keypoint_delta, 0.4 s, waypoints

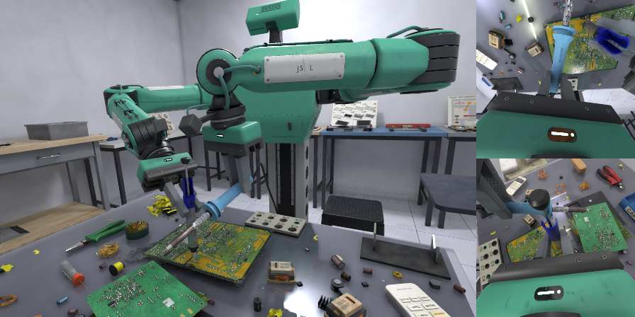R -104 187 435, 53 64 -56, -72 -1 -69, 20. L -4 149 447, 12 99 12, -70 0 72, 19. Base. Camera 333, -1 21 98, 100 5 0

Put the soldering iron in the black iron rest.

R500500501486500486515500513 L574486480511500483481500508 B500500500
